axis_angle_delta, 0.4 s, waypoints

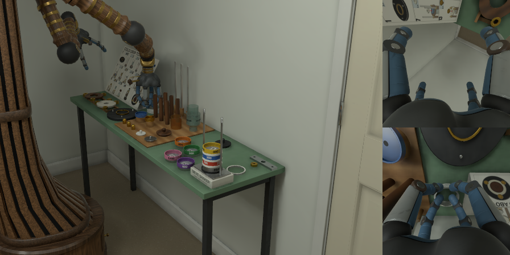R 619 117 49, 0 0 -100, 57 82 0, 26, tips 0 -23 179, 23 0 179, 0 23 179, -23 0 178. L 395 583 245, 39 42 -82, -23 -82 -53, 195, tips 0 110 179, 110 0 179, 0 -110 179, -110 0 179. Base. Camera -201 -2330 951, 37 85 -37, 92 -40 0

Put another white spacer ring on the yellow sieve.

right position: 0.0 0.0 -2.2; rotation: 0.64 -0.76 0.12 0.1; gripper: 2.7; thumb: 0.0 0.0 0.0; index: 0.0 0.0 0.0; middle: 0.0 0.0 0.0; ring: 0.0 0.0 0.0
left position: 0.0 0.0 0.0
base: 0.0 0.0 0.0
